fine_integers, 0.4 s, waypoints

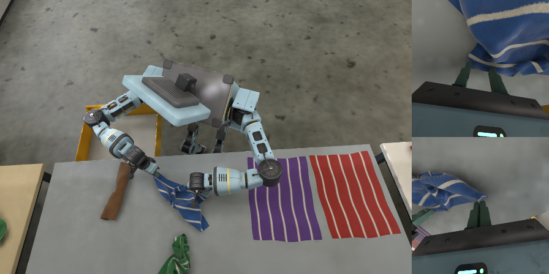R 480 -94 861, 5 28 -96, -15 -95 -29, 2. L 486 157 831, -1 0 -100, -12 -99 0, 40. Base. Camera 707 327 2000, -41 -20 -89, -34 94 -5
47993,-9357,86075,-28419,2299,-321,238,48627,15692,83056,-31337,1959,83,4015,0,0,0

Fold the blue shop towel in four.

47978,-9374,86091,-28409,2297,-324,19,48510,15706,81428,-31310,2195,81,4015,2,-4,-2
